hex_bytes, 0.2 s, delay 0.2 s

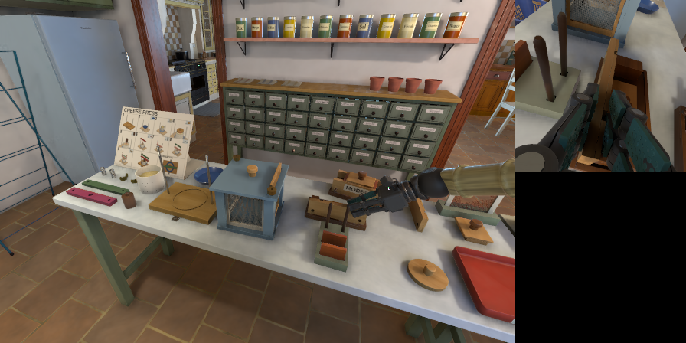R 328 500 610, -77 59 25, 32 2 95, 15. Base. Camera 579, 0 51 86, 100 0 0

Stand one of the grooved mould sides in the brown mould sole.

8007FA7FF7FA8037F6ECD800800800
